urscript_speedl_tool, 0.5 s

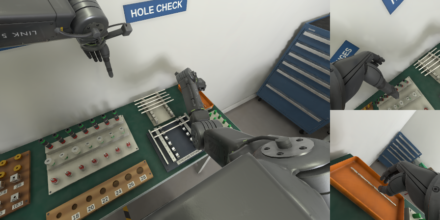R 184 592 612, 8 99 12, 84 -13 53, 13, tips 13 26 104, 20 52 106, 6 52 105, -8 34 55, -18 33 49. L -187 279 400, 0 100 0, 48 0 -88, 81, tips 13 10 103, 18 -89 104, 3 -90 105, -11 -90 102, -24 -88 86. Base. Head -29 52. Camera 1476, 0 79 62, 100 0 0

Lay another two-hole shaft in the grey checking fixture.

speedl(in_tool([0.013, -0.088, -0.020, -0.21, 0.28, -0.60]), a=5) # right
rq_move(213) # right
set_thumb([0.000, 0.000, 0.000]) # right
set_index([0.000, 0.000, 0.000]) # right
set_middle([0.000, 0.000, 0.000]) # right
set_ring([0.000, 0.000, 0.000]) # right
set_little([0.000, 0.000, 0.000]) # right
speedl(in_tool([0.000, 0.000, 0.000, 0.00, 0.00, 0.00]), a=5) # left
rq_move(0) # left
set_thumb([0.000, 0.000, 0.000]) # left
set_index([0.000, 0.000, 0.000]) # left
set_middle([0.000, 0.000, 0.000]) # left
set_ring([0.000, 0.000, 0.000]) # left
set_little([0.000, 0.000, 0.000]) # left
set_base([0.000, 0.000, 0.000])
set_head([0.00, 0.00])
